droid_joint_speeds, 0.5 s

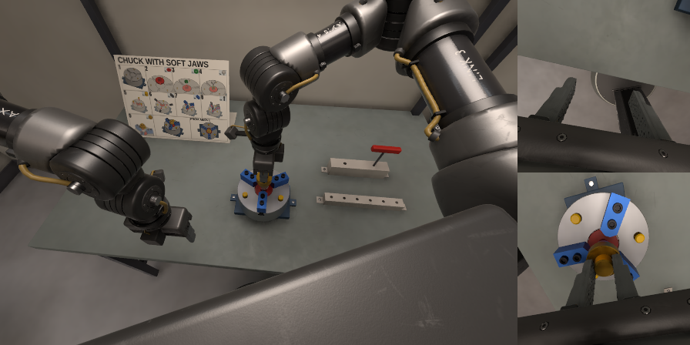R joints 104 19 -112 121 -68 3 -57, 431 -134 985, 0 0 -100, 92 -39 0, 23. L joints 102 12 -111 139 -69 -6 11, 332 121 973, 0 0 -100, -38 -92 0, 69. Torso joints 791. Base. Head -17 56. Camera 118 -20 1475, 54 -17 -82, -30 -96 0

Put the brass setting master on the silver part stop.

[-0.04, -0.01, -0.02, -0.01, 0.02, -0.04, -0.01, 1.00, 0.00, 0.00, 0.00, 0.00, 0.00, 0.00, 0.00, 0.37, -0.001, 0.000, 0.000, 0.000, 0.00, 0.00]
